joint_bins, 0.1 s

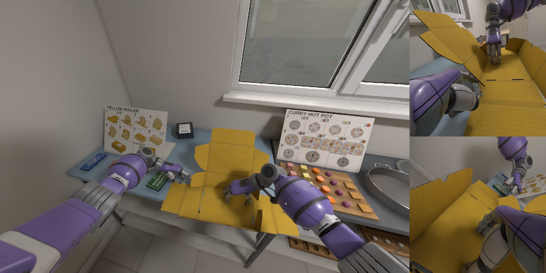R joints 58 20 -50 66 77 -69 -71, 479 -43 797, 0 1 -100, -7 100 1, 65, tips 17 4 124, 21 83 125, 4 85 125, -12 86 122. L joints 56 28 -21 39 89 -81 -73, 492 233 800, -25 -34 -90, -53 83 -17, 0, tips 33 -78 94, 30 -114 119, 6 -40 64, -10 -38 59. Torso joints 488. Base. Camera 138 21 1395, 78 19 -60, 24 -97 0

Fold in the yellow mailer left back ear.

128 128 128 128 128 128 128 133 128 128 128 128 128 128 128 128 128 128 128 128 123 129 130 139 129 128 120 0 128 128 128 128 128 128 128 128 128 128 128 128 128 128 128 128
